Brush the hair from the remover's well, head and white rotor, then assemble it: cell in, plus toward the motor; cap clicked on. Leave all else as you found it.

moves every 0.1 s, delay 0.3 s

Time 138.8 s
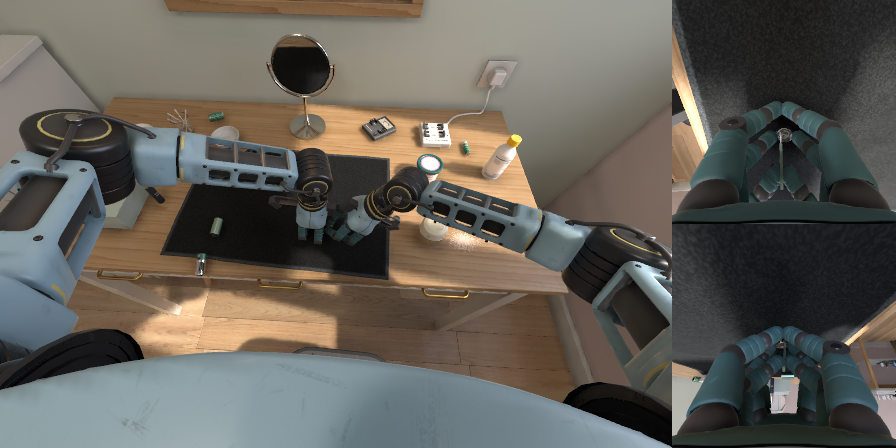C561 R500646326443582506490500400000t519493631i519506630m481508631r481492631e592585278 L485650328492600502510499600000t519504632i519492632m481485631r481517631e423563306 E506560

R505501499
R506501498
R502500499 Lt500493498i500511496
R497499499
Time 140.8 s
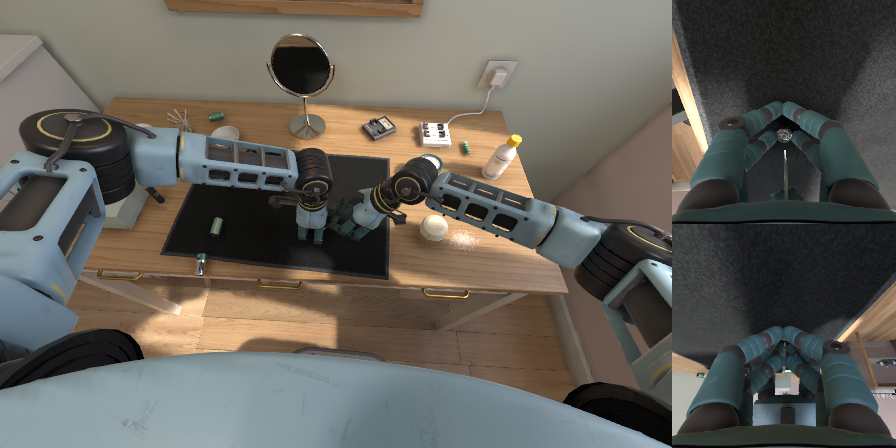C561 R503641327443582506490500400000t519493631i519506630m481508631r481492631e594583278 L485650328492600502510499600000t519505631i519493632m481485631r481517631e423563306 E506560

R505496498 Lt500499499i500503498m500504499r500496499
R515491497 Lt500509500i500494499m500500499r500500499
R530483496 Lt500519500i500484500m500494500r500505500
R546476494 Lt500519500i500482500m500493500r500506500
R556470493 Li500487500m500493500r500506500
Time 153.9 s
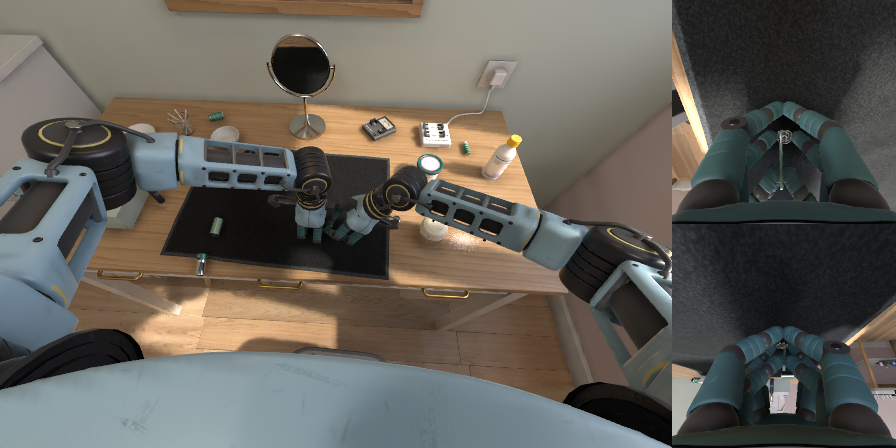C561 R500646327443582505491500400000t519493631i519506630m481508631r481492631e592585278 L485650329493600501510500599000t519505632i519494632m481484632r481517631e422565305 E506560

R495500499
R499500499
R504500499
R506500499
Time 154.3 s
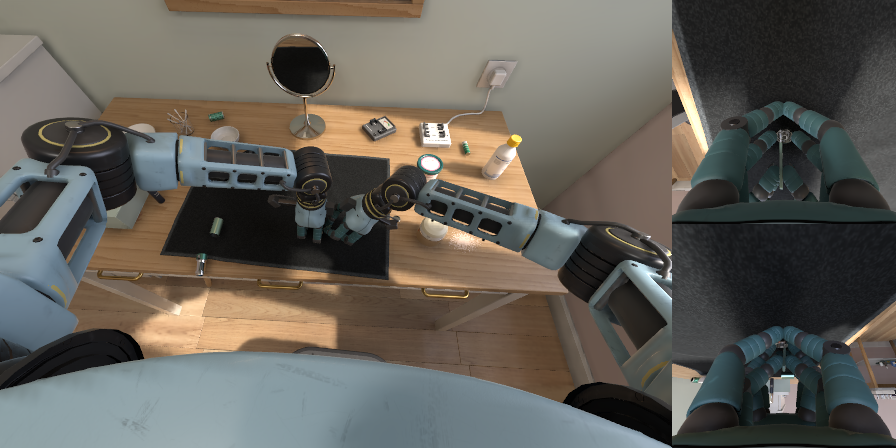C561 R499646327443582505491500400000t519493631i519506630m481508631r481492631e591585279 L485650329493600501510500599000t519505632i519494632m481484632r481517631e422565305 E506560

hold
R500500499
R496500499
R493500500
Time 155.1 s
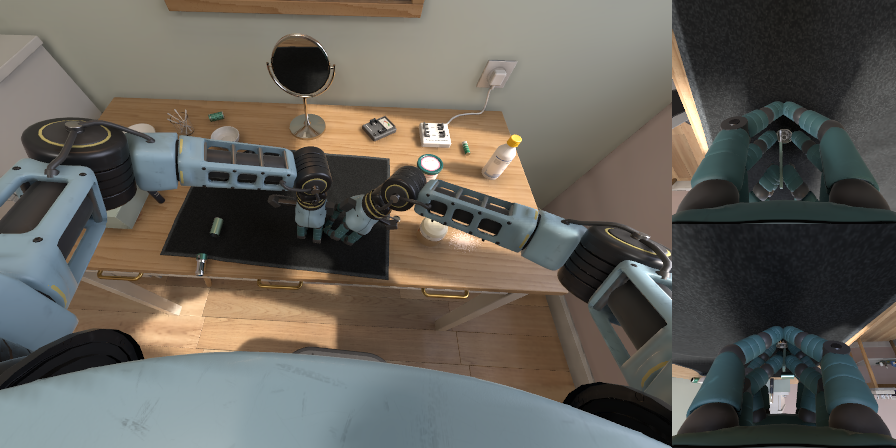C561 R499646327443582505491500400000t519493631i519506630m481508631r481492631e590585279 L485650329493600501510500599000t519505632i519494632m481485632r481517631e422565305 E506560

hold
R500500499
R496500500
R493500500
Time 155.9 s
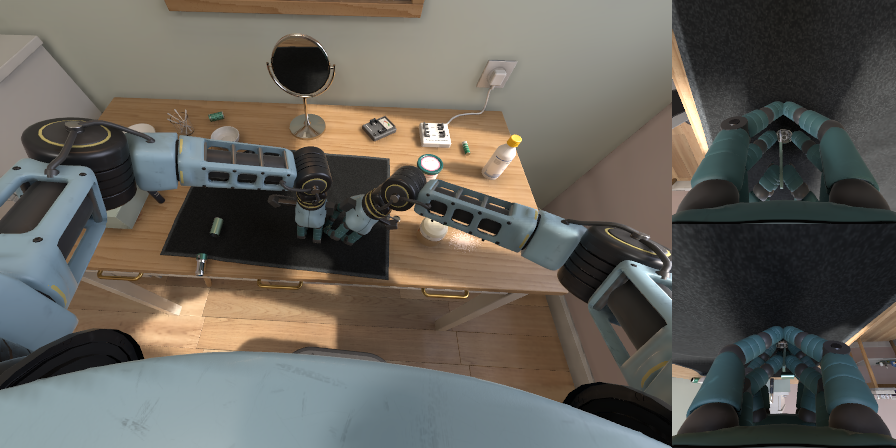C561 R499646327443582505491500400000t519493631i519506630m481508631r481492631e590585279 L485650329493600501510500599000t519505632i519494632m481484632r481517631e422565305 E506560

hold
R500500499
R496500500
R494500500
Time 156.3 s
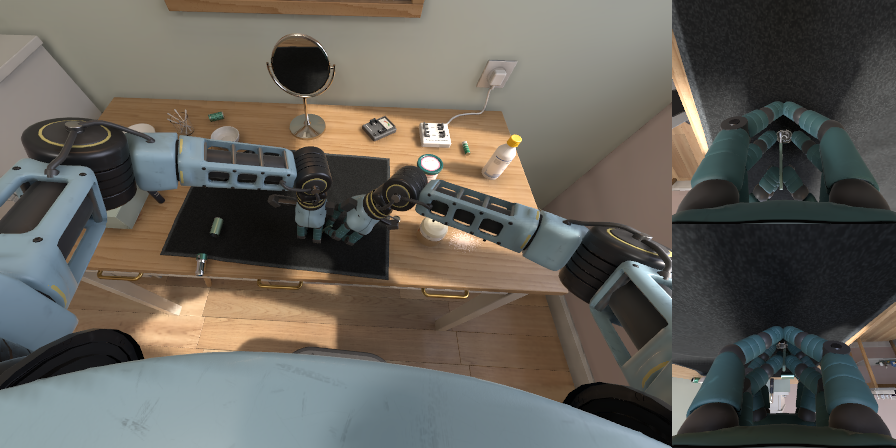C561 R500646326443582505491500400000t519493631i519506630m481508631r481492631e591585278 L485650329493600501510500599000t519505632i519494632m481484632r481517631e422565305 E506560

hold
R499499499
R503499498
R504497498
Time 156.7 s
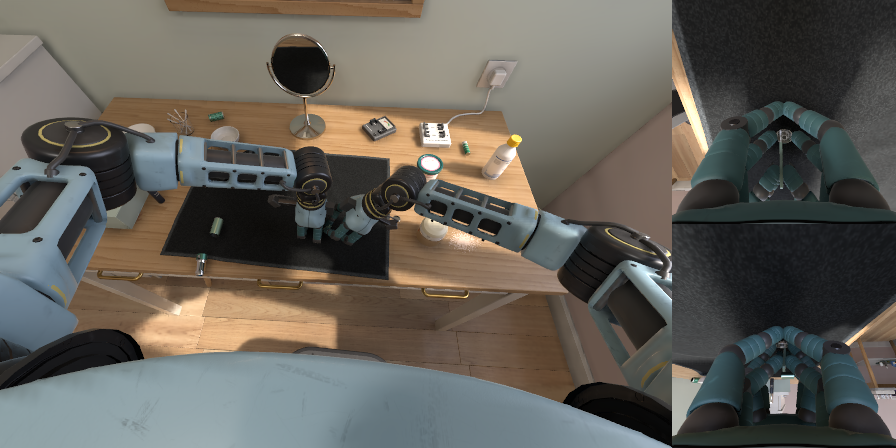C561 R499646327443582505491500400000t519493631i519506630m481508631r481492631e591585279 L485650329493600501510500599000t519505632i519494632m481484632r481517631e422565305 E506560

R503494498
R502491499
R504489500
R507487502
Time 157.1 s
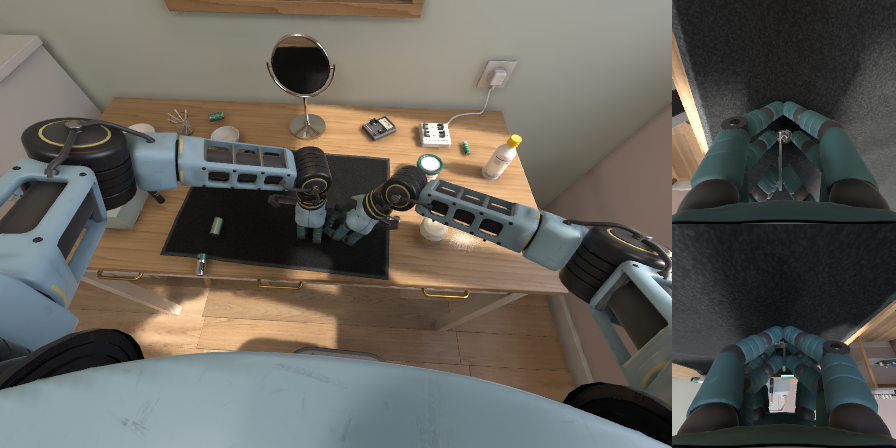C561 R500645326443582505491500400000t519493631i519506630m481508631r481492631e592585278 L485650329493600501510500599000t519505632i519494632m481484632r481517631e422565305 E506560

R508489503
R506493502
hold
hold
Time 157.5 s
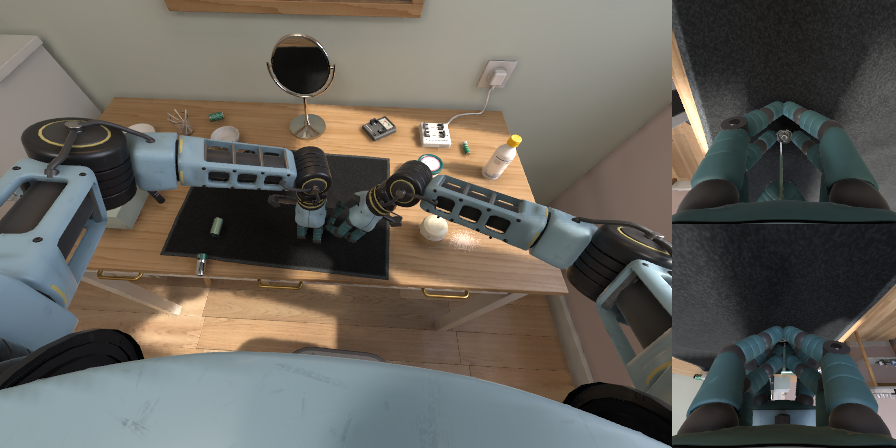C561 R501642327443582505490500400000t519493631i519506630m481508631r481492631e593584278 L485650329493600501510500599000t519505632i519494632m481484632r481517631e422565305 E506560

hold
R510494498 Lm500507497r500493498
R523487497500500499500 Lt500500498i500504497m500504498r500496499
R540478495 Lt500510500i500492499m500497499r500502500
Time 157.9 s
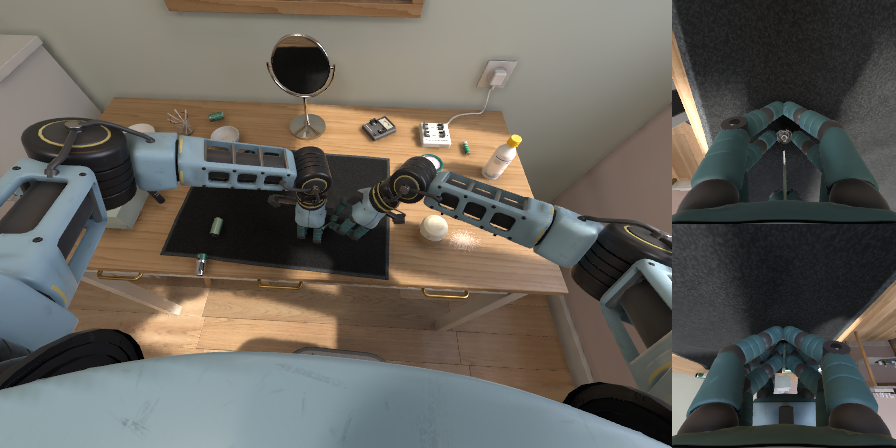C561 R503641327443582505491500400000t519493631i519506630m481508631r481492631e594583278 L485650329493600501510500599000t519505632i519494632m481484632r481517631e422565305 E506560

R552472494500500499500 Lt500517500i500484499m500493500r500506500
R560468493500500499500 Lt500515500i500484500m500493500r500506500
R561466492 Lr500505500
R553470493500500499500
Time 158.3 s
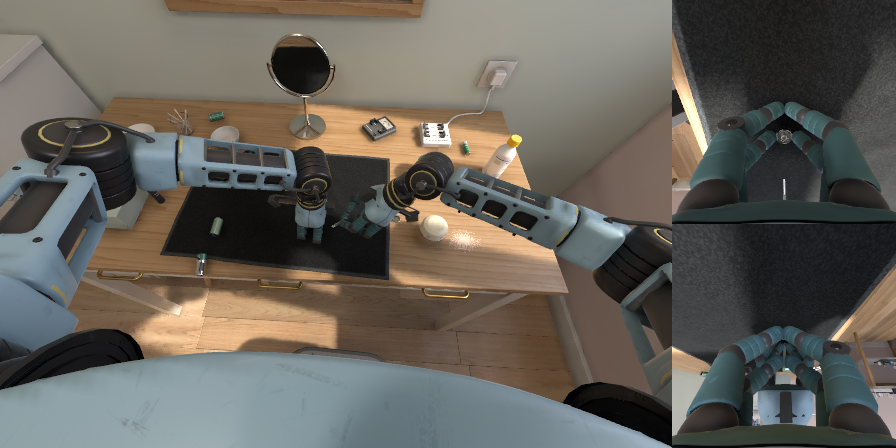C561 R514635326444582506490500400000t519493631i519506630m481508631r481492631e602579274 L485650329493600501510500599010t519514632i519488631m481482631r481519631e422565305 E506560

R541477494499500499500 L499498499m500499500r500501500
R525486496 L499494499
R512493498 L500489499
L506487499500500497500
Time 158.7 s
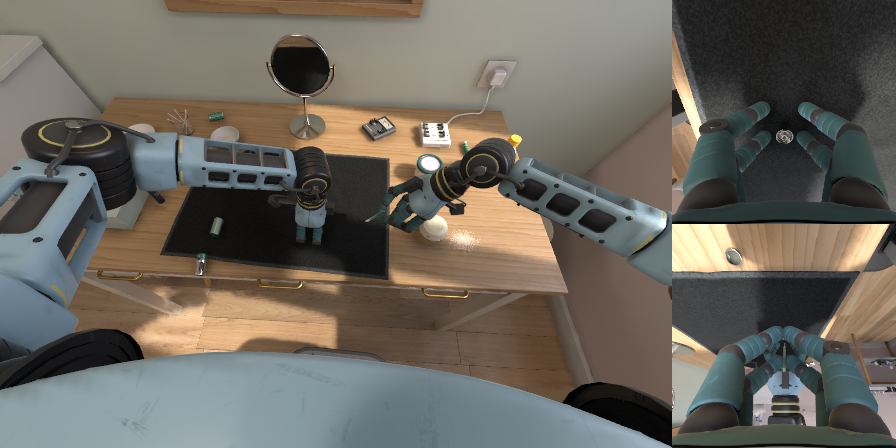C561 R530626325444583506490501401000t519493631i519506630m481508631r481492631e612573266 L485650329493600501510500599029t519523631i519477631m481477631r481523631e422565305 E506560

L514487498499500493500
L526491497499500487500
L537495496498499481500
L543499496498499478500
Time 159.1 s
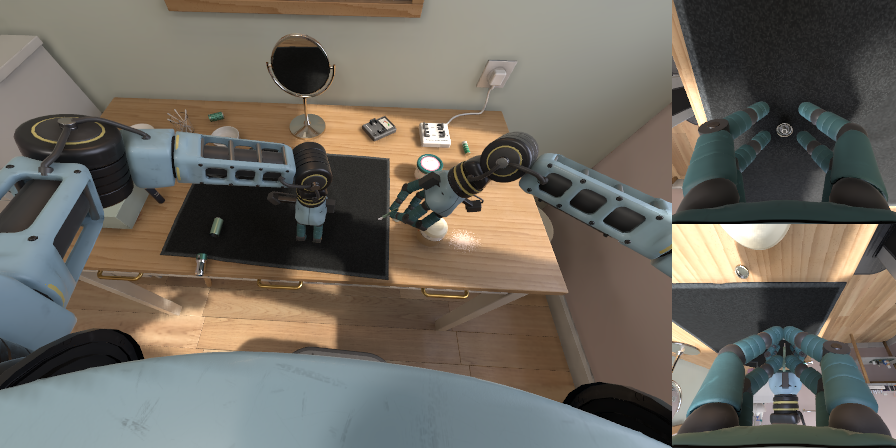C561 R535623324445583505490500401000t519493631i519506630m481508631r481492631e615571263 L486647329494600501510500599030t519523631i519477631m481477631r481523631e421564305 E506560

L543500496498500478500
L531501497499500484500
L517500498
L506500499500500496500
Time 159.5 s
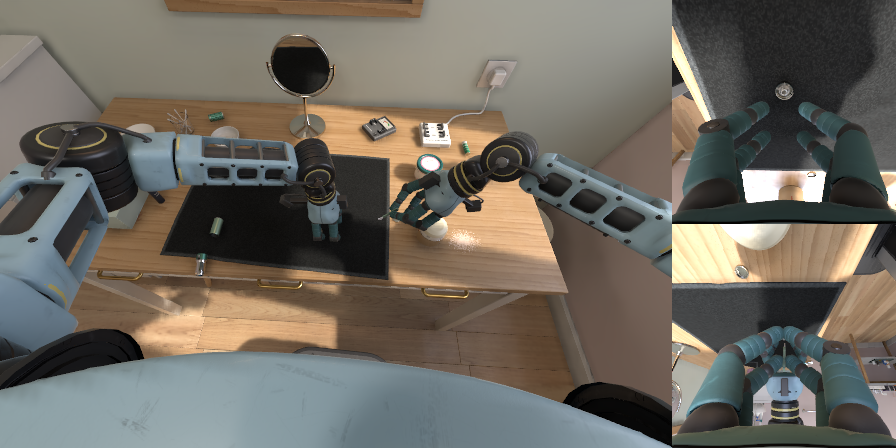C561 R535623324445583505490499401000t519493631i519506630m481508631r481492631e615571263 L498645328514599498509500600030t519523631i519477631m481477631r481523631e421566305 E506560

L501499499
hold
hold
L499487499t500503500i500497500m500497500r500503500
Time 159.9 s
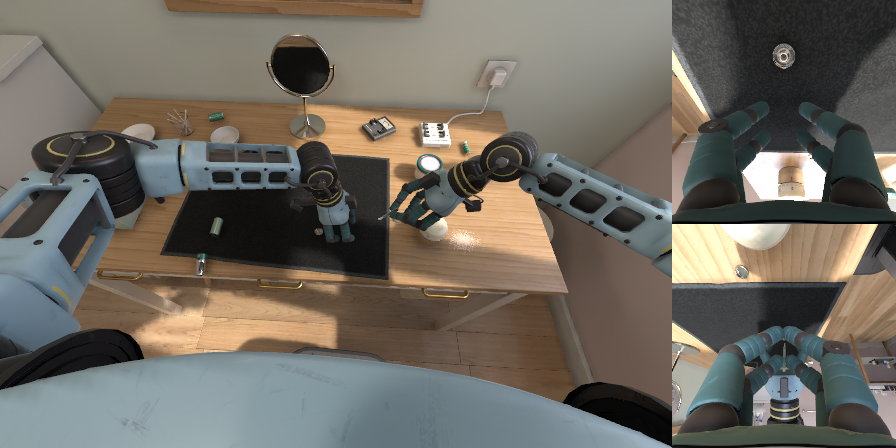C561 R535623324445583505490499401000t519493631i519506630m481508631r481492631e615571263 L505645327525597498509500600030t519523631i519477631m481477631r481523631e422569304 E506560

L496476498500498500500
L479472494498487502500
L459477488496475503500
L440485484494465505500e451484481
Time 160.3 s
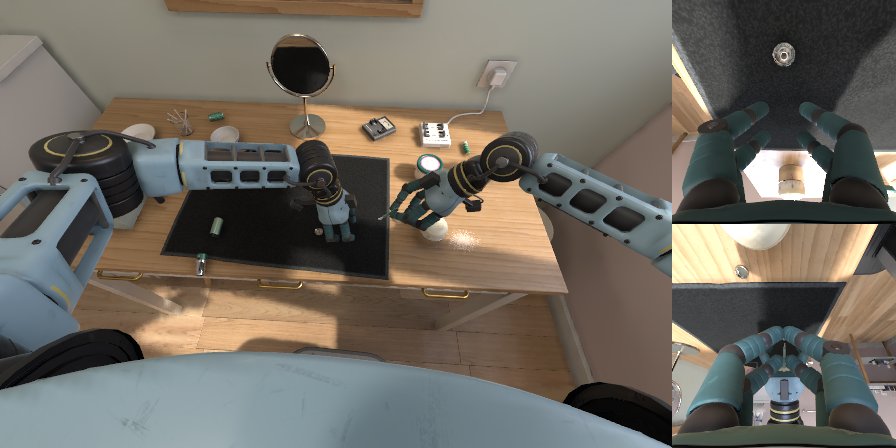C561 R535623324445583505490499401000t519493631i519506630m481508631r481492631e615571263 L505642327525597498509500600034t519525631i519475631m481475631r481525631e421568304 E506560

L431492481494459506500e446487473
L426497480493457507500e448489468
L425500480493456507500e449491462
L425500480493455506500
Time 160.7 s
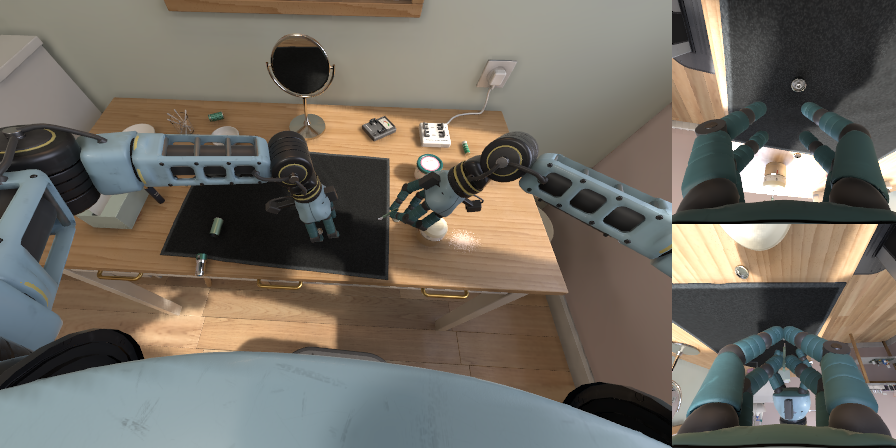C561 R535623324444583505490499401000t519493631i519506630m481508631r481492631e615571263 L491636324522598500481504598036t519526631i519474632m481474631r481526631e411564301 E506560

L426500480494455506500
L425500479496454506500
L425500479497454506500
L425500479498454506500
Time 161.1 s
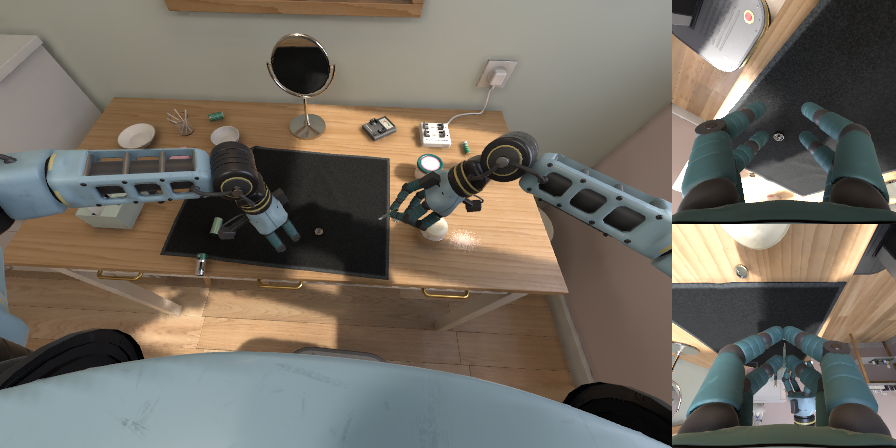C561 R535623324445583505490499401000t519493631i519506630m481508631r481492631e615571263 L466636318515599503435508576036t519526631i519474632m481474631r481526631e393560289 E506560

L426501480498455506500
L429503481498457505500
L436506483499461505500
L455511488499472504500
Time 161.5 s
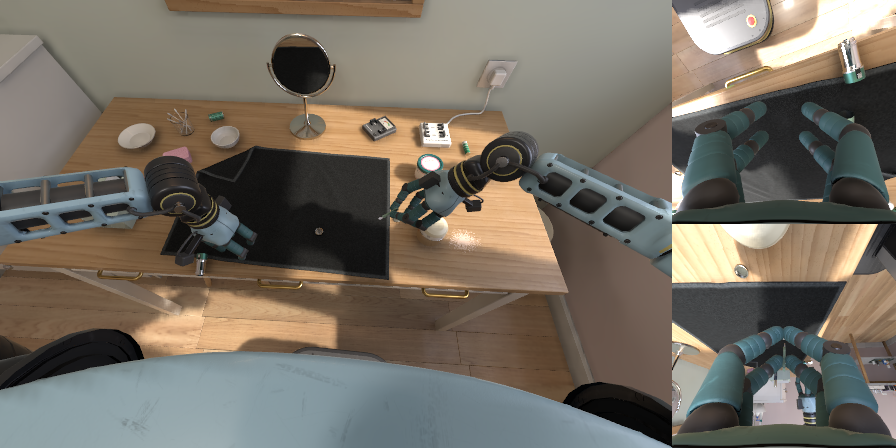C561 R535623324445583505490499401000t519493631i519506630m481508631r481492631e615571263 L442636311507600505406505532036t519526631i519474632m481474631r481526631e380556270 E506560

L476515493
L491513497
hold
hold
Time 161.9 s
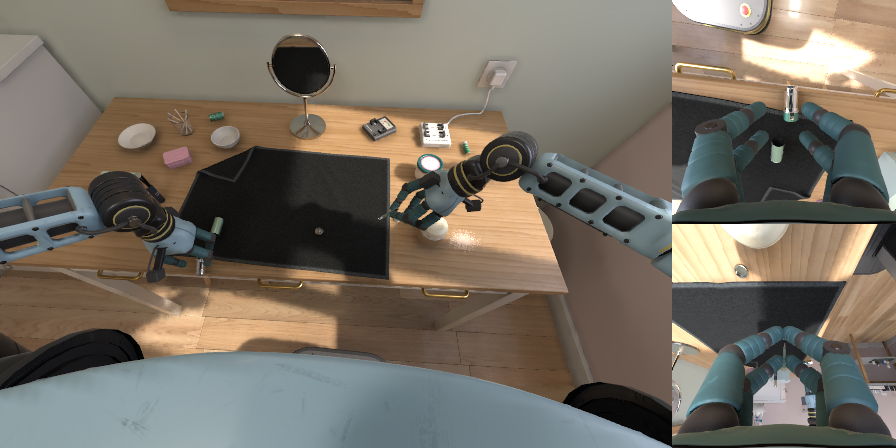C561 R535623324445583505490499401000t519493631i519506630m481508631r481492631e615571264 L422638307500600505400501492036t519526631i519474632m481474631r481526631e374552253 E506560

hold
hold
hold
L500508500505502500500
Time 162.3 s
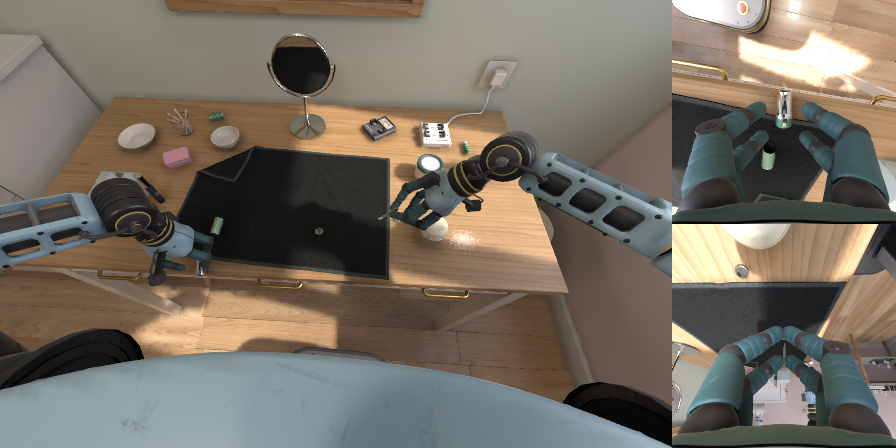C561 R535623324445583505490499401000t519493631i519506630m481508631r481492631e615571263 L421641306499600505401500490036t519526631i519474632m481474631r481526631e374552253 E506560

L500517500509503500500
L500522499508503500500
L501521499
L501517499
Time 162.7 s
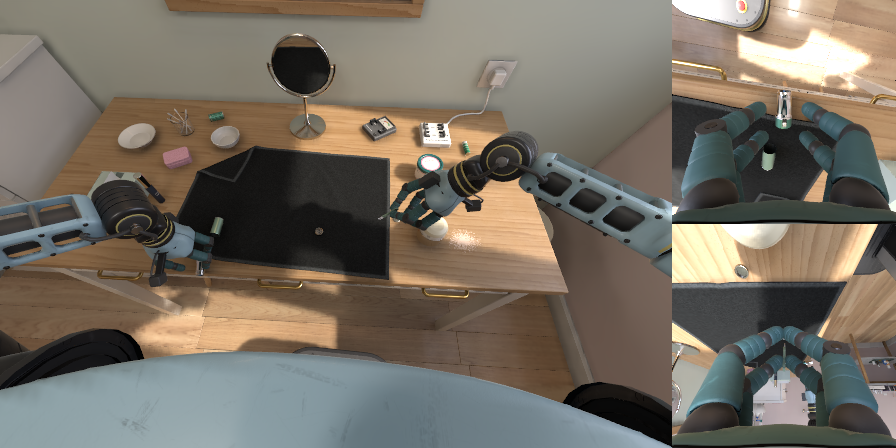C561 R535623324445583505490499401000t519493631i519506630m481508631r481492631e615571263 L421642307499600507400500491036t519526631i519474632m481474631r481526631e374553253 E506560

L501511499501500500500t500495500i500506500m500505500r500494500
L500506499r500490500
Lt500495500i500506500m500505500r500495500
Lt500495500i500506500m500505500r500495500
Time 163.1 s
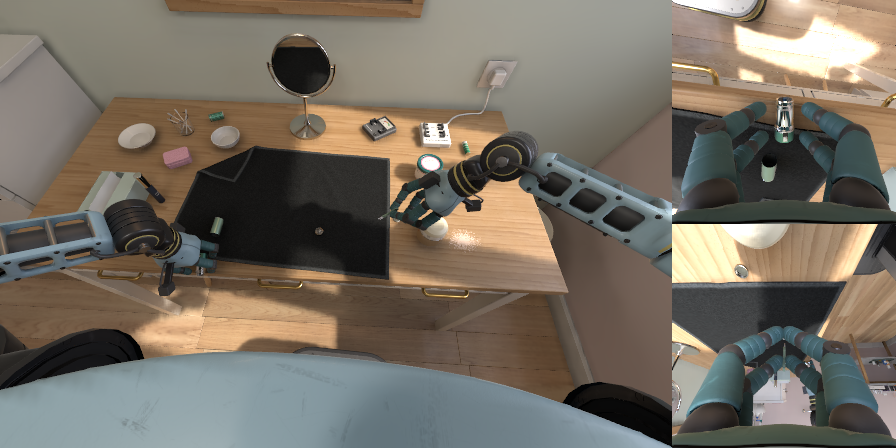C561 R535623324445583505490499401000t519493631i519506630m481508631r481492631e615571263 L421649307499599513400500493035t519526631i519474632m481474631r481526631e374554254 E506560

Lt500495500i500505500m500505500r500497500
Lt500497499i500505499m500504499r500495499
Lt500492497i500513495m500513495r500486495
Lt500490495i500517492m500518492r500481492
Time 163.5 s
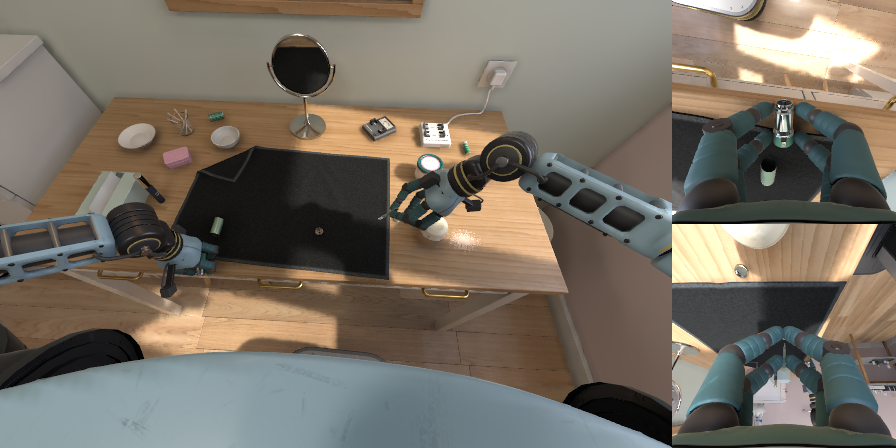C561 R535623324445583505490499401000t519493631i519506630m481508631r481492631e615571263 L421650307499599513400500493019t519518631i519482632m481481631r481518631e375554255 E506560

Lt500488495i500519491m500520491r500479491
Lt500483492i500527486m500528486r500471485
Lt500482492i500527485m500529485r500470483
hold
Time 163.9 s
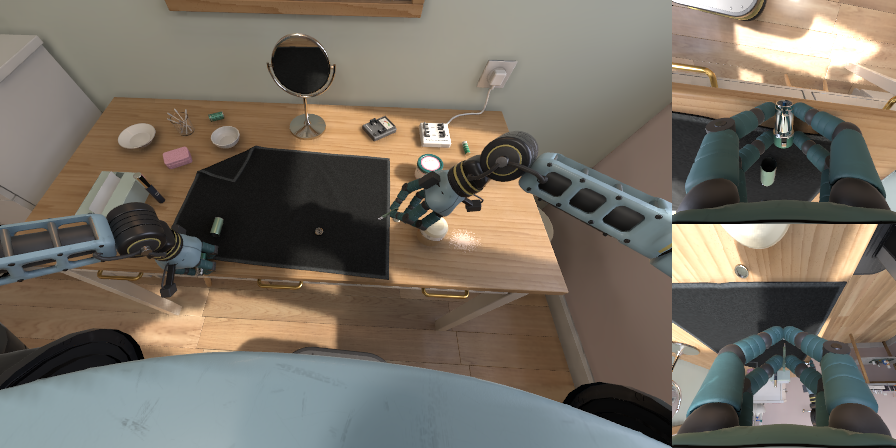C561 R535623324445583505490499401000t519493631i519506630m481508631r481492631e615571263 L421650307499599513400500493015t519516630i519485630m481483630r481517631e375554255 E506560

Li500528485
hold
hold
L501498499
L501495499
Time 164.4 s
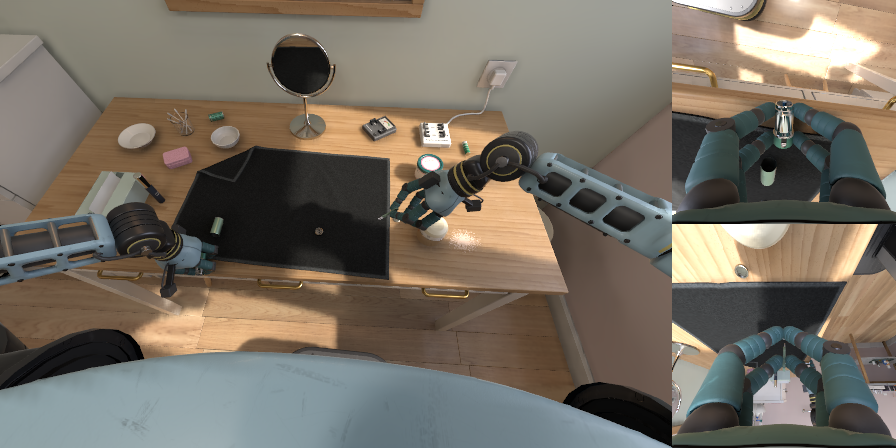C561 R535623324445583505490499401000t519493631i519506630m481508631r481492631e615571263 L421650307499599513400500493014t519515630i519485630m481483630r481516631e375554255 E506560

L500483499
L501471499500501500500
L505458500501506500500
L511453500501513500500
L517460501501525499500
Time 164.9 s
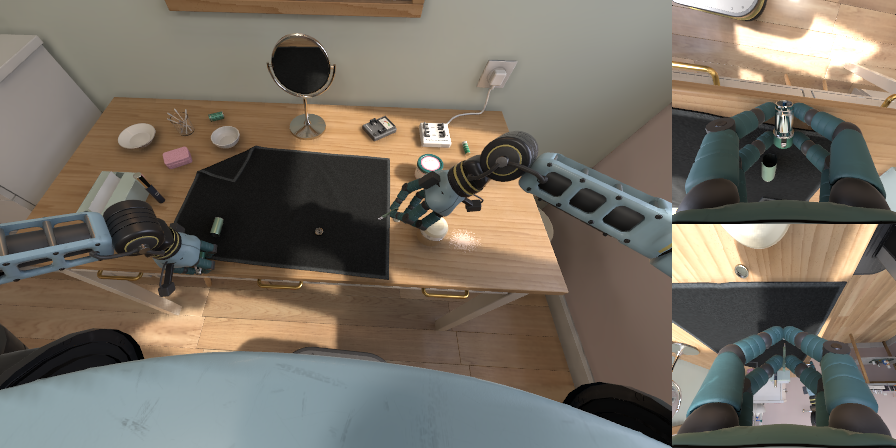C561 R535623324445583505490499401000t519493631i519506630m481508631r481492631e615571263 L421647307499599513400500492014t519515630i519485630m481483630r481516631e374554254 E506560

L521473501502537499500
L525485502502545499500
L527491503503549499500
L529494503503550498500
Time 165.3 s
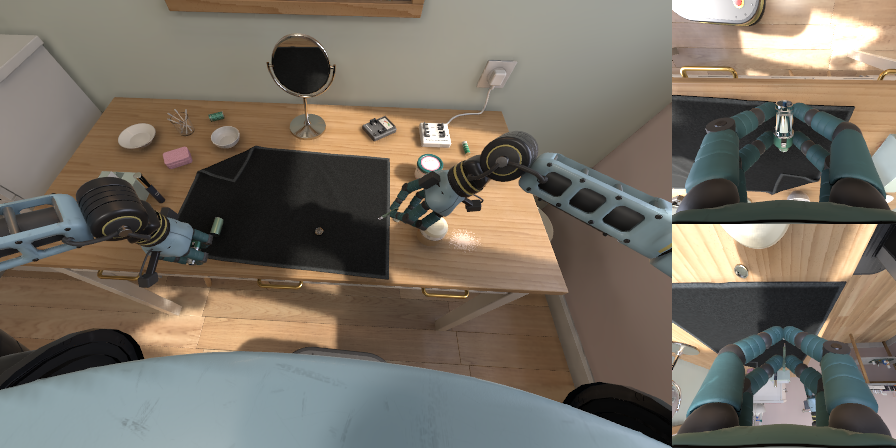C561 R535623324445583505490499401000t519493631i519506630m481508631r481492631e615571264 L425633307502599514401501511014t519515630i519485630m481483630r481516631e373550249 E506560

L529494503503550498500
L529494502503549498500
L529494502504549498500
L529494503507549498500
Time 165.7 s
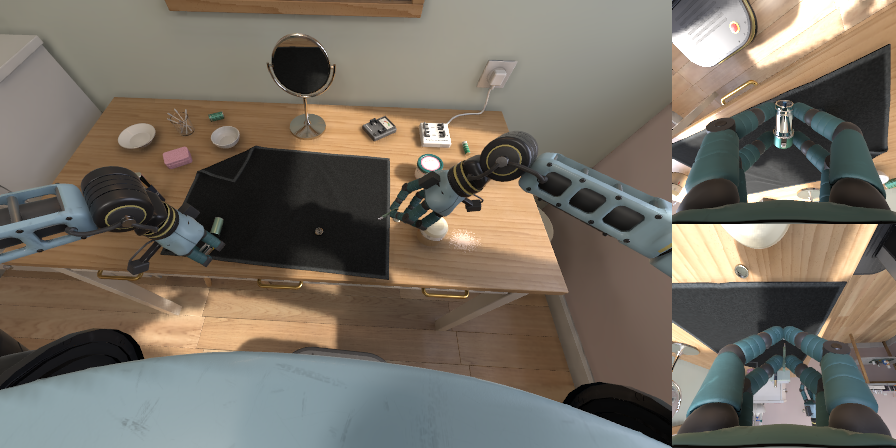C561 R535623324445583505490499401000t519493631i519506630m481508631r481492631e615571263 L434630308512598513422501562014t519515630i519485630m481483630r481516631e374551251 E506560

L529494503510549497500
L529494502512548496500e503501516
L529494502512548496500
L529494502513548496500
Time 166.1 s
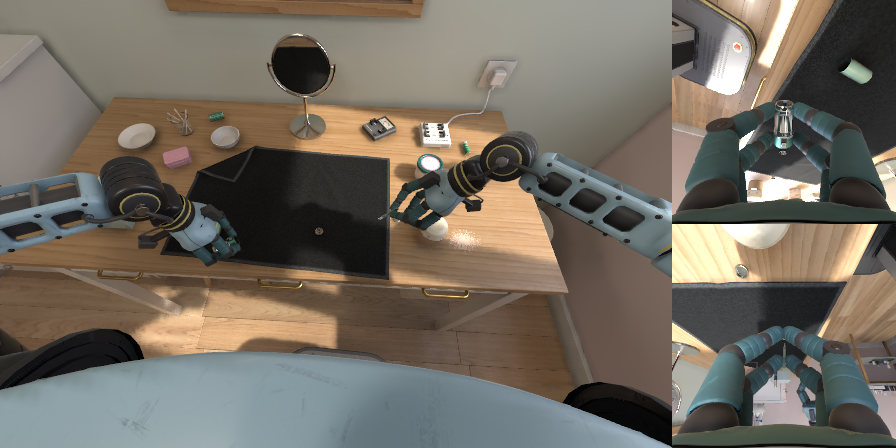C561 R535623324445583505490499401000t519493631i519506630m481508631r481492631e615571263 L444628309520598509468498595014t519515630i519485630m481483630r481516631e375553257 E506560

L529494502512548496500
L529494503512548496500
L529494503513547496500
L529494503515547495500
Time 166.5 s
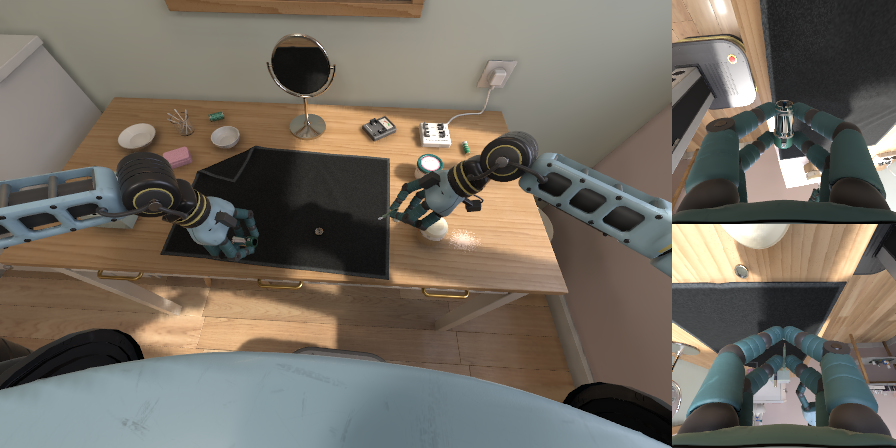C561 R535623324445583505490499401000t519493631i519506630m481508631r481492631e615571263 L454627310530595509523484596014t519515630i519485630m481483630r481516631e377554263 E506560

L529494502518546494500
L529494502520545494500
L527494501520542494500
L519496501515530495500
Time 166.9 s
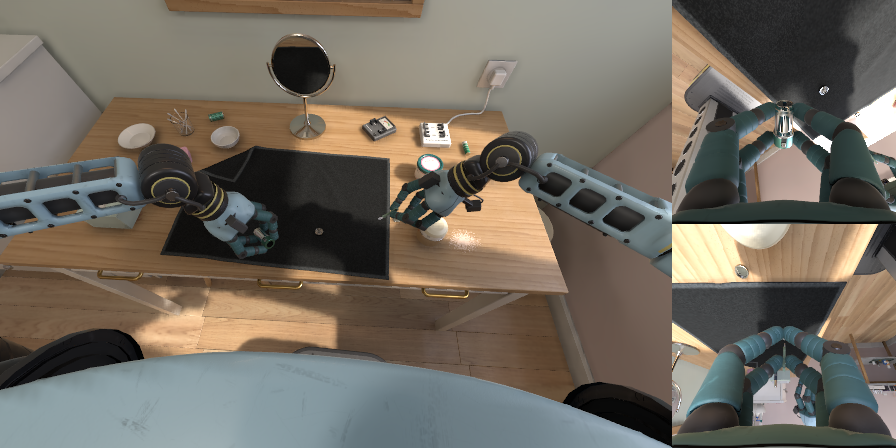C561 R535623324445583505490499401000t519493631i519506630m481508631r481492631e615571263 L464625311538592504568469567014t519515630i519485630m481483630r481516631e379555269 E506560

hold
hold
L501499499
hold
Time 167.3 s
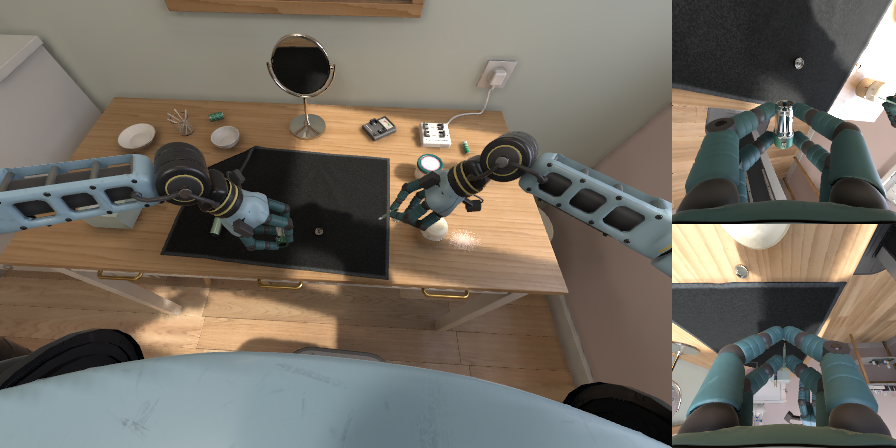C561 R535623324445583505490499401000t519493631i519506630m481508631r481492631e615571263 L472623312546589504586455523014t519515630i519485630m481483630r481516631e382557274 E506560

hold
L509498500507514498500t500484493r500470482
L519496501514529496500e509500514
L526495502519540495500
L529494503521543494500
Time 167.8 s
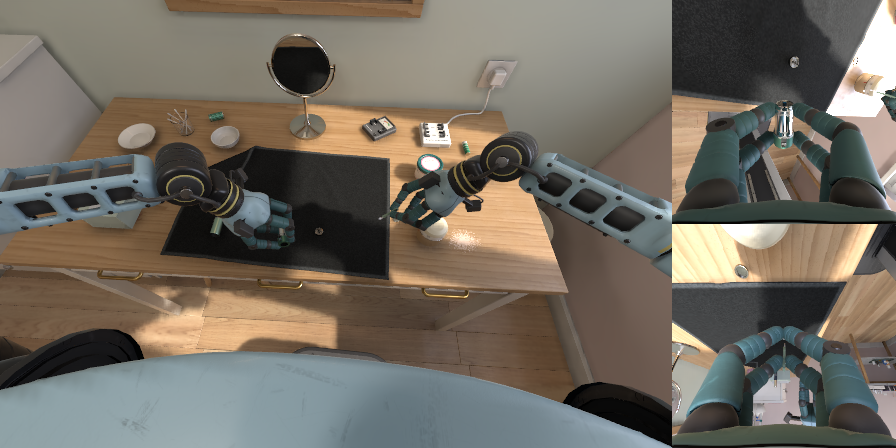C561 R535623324445583505490499401000t519493631i519506630m481508631r481492631e615571263 L473623312546589504586454521014t519515630i519485630m481483630r481516630e382557274 E506560

L529494503523543493500
L529494503525542492500
L529494502527541492500
R500498498 L529494502529540491500
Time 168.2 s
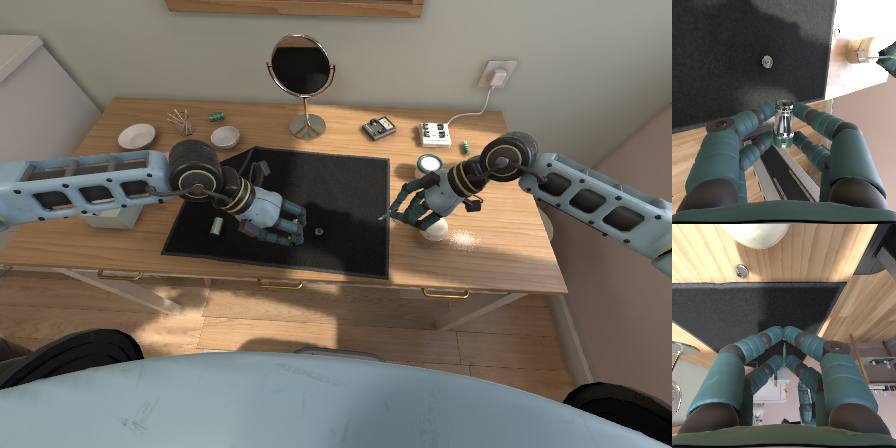C561 R535623324445583505490499401000t519493631i519506630m481508631r481492631e615571263 L481622313552585501582450473014t519515630i519485630m481483630r481516630e386558280 E506560

R499490494501500504500 L529494502529539491500
R497479488502500510500 L528494503529539491500e513505514
R495464480502500518500 L528494503529539491500e515505515
R493454475502500524500 L528494502529538491500e516506515
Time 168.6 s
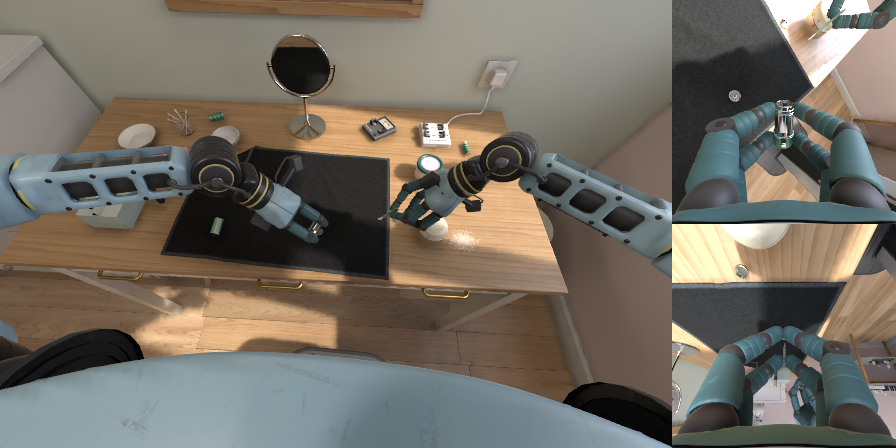C561 R535623324445583505490499401000t519493631i519506630m481508631r481492631e615570263 L491620314560580499553459425014t519515630i519485630m481483630r481516630e390560285 E506560

R488457475502500524500 L525495501525533492500
R484468479502500521500 L519496501520526493500
R481487487501500514500 L511498501512516496500
R481502494e497505503
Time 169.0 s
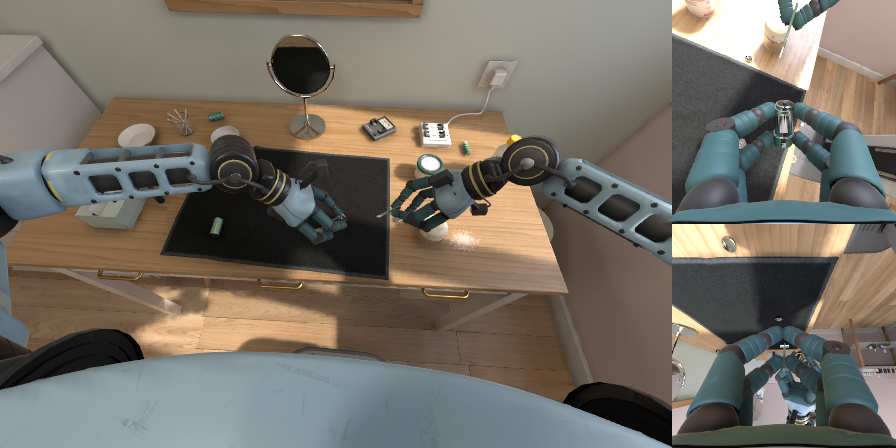C561 R533611318429570507490500401000t519493631i519506630m481508631r481492631e621567253 L501618315567574496510486402014t519515630i519485630m481483630r481516630e395562290 E506560

R483510498 L501499500502502499500
R487510500
R493507500
R497503499
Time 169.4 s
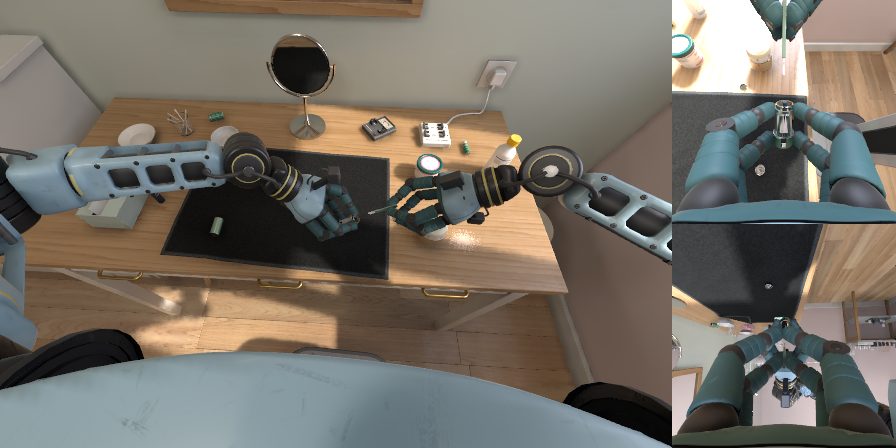C561 R527606314420559508489500401000t519493631i519506630m481508631r481492631e621568252 L505617316569572493491499400014t519515630i519485630m481483630r481516630e397563292 E506560

hold
hold
R500501500501499503500 Li500527485m500530484
R500503502502499505500
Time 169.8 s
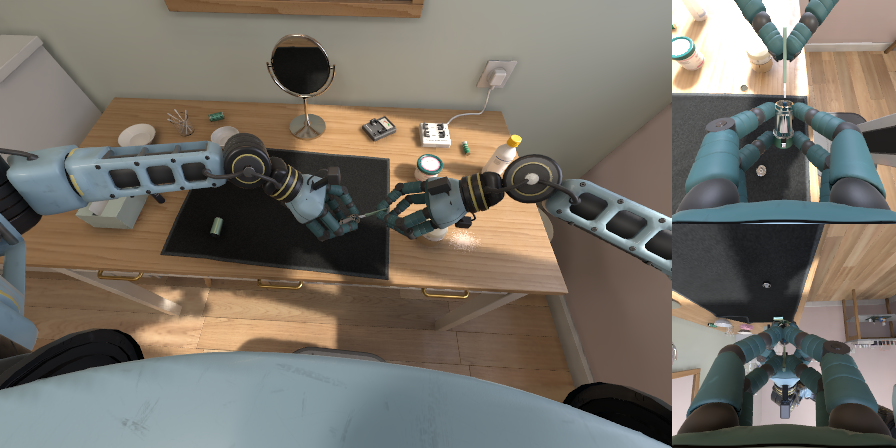C561 R524609314419558508490499401000t519493631i519506630m481508631r481492631e620570253 L505617316570571493491500400014t519515630i519485630m481483630r481516630e397563291 E506560

R500503503
R500503503501500503500
R498503502
R497504500
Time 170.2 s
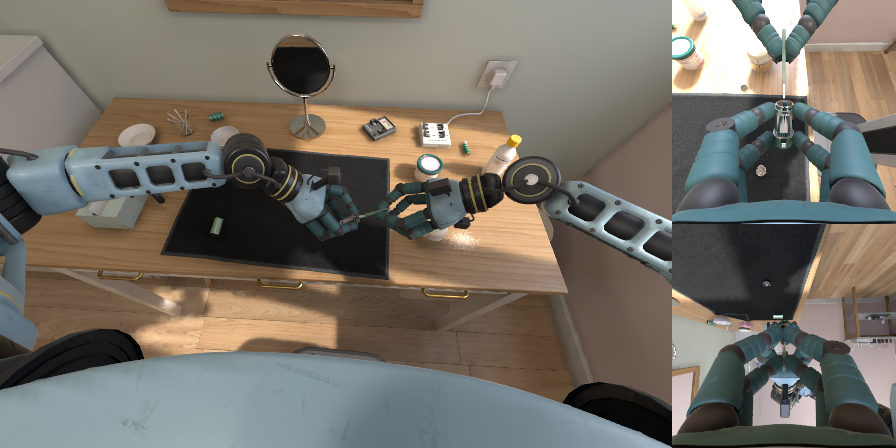C561 R524610315417555508491500400000t519493631i519506630m481508631r481492631e620570253 L505617316570571493491500400014t519515630i519485630m481483630r481516630e397563291 E506560

R496503499
R496503499
R497502499
R497502499
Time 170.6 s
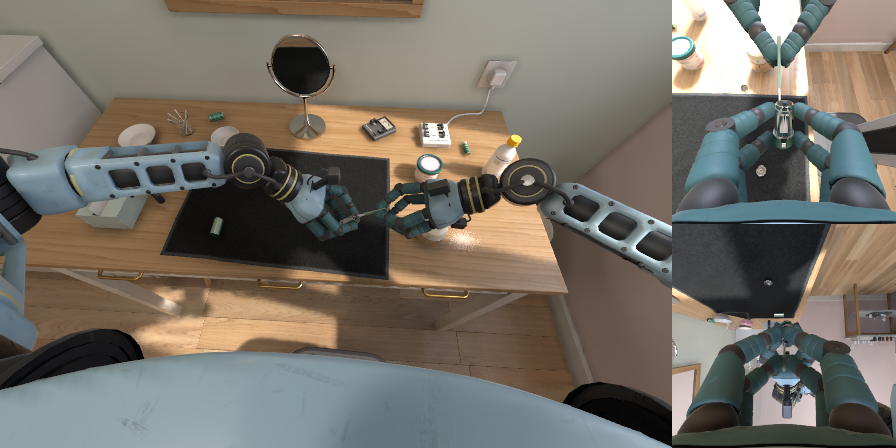C561 R524611315416554508490500400000t519493631i519506630m481508631r481492631e620572253 L505617316570571493491500400014t519515630i519485630m481483630r481516630e397563291 E506560

hold
hold
hold
R499500500
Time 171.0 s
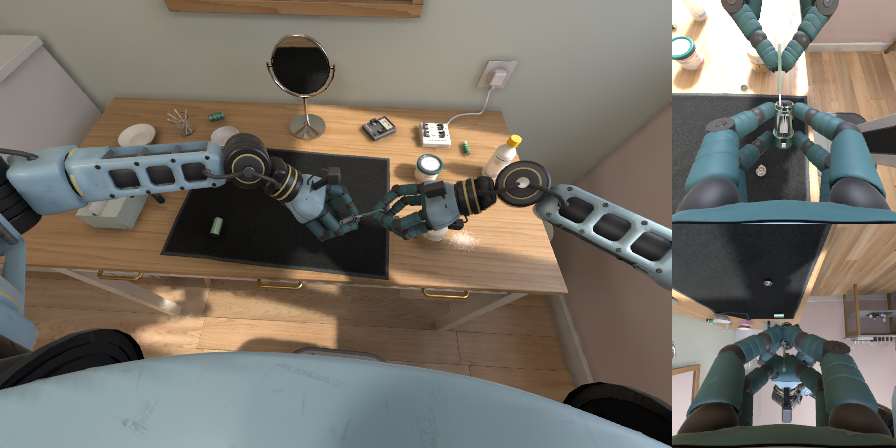C561 R523612315416554508490500400000t519493631i519506630m481508631r481492631e619572254 L505617316570571493491500400014t519515630i519485630m481483630r481516630e397563291 E506560

R498501500500501499500
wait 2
R500499499500500500500
R500499499
hold
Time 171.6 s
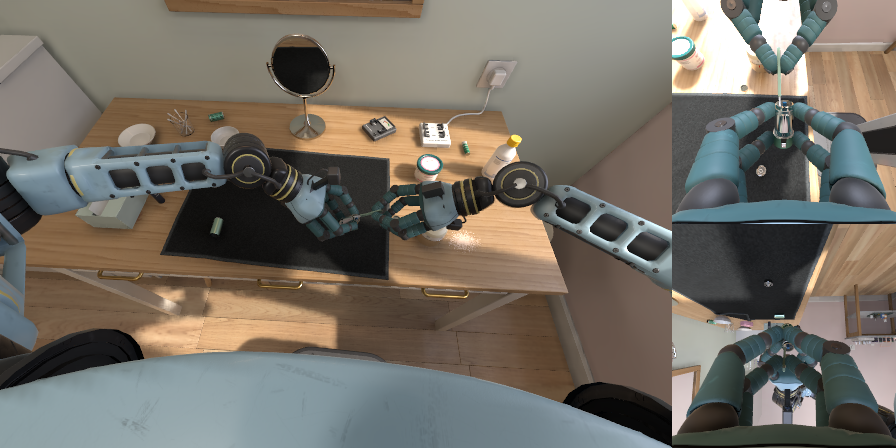C561 R522612316417554509490500401000t519493631i519506630m481508631r481492631e619572254 L505617316570571493491500400014t519515630i519485630m481483630r481516630e397563291 E506560

hold
R499500499
R499501499
hold
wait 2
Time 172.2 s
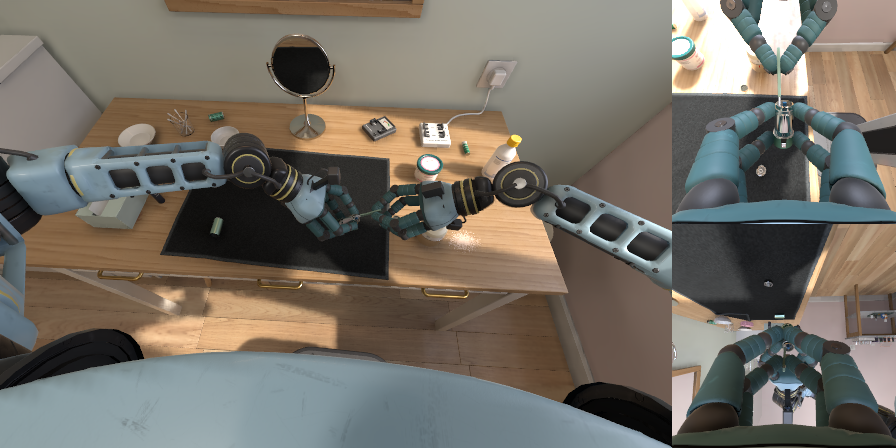C561 R522612316417554509490500401000t519493631i519506630m481508631r481492631e619572254 L505617316570571493491500400014t519515630i519485630m481483630r481516630e397563291 E506560

R498498506516484499500
R496496512533468497500
R494493516545455496500 Lt500485494r500469482
R492490515549451495500
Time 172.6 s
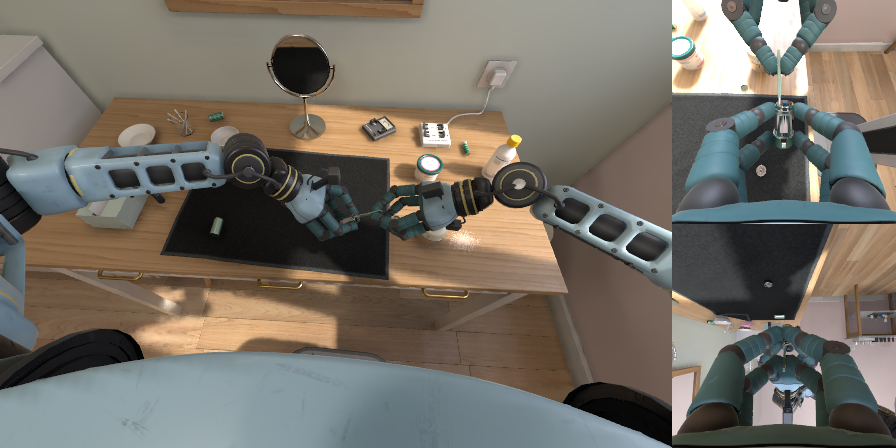C561 R522613316417554509490500401000t519493631i519506630m481508631r481492631e619573254 L505617316570571493491500400014t519515630i519485630m481483630r481516630e397563291 E506560

R490488512551450495500
R488486509551451495500
R487486505551451495500
R487487502546456496500
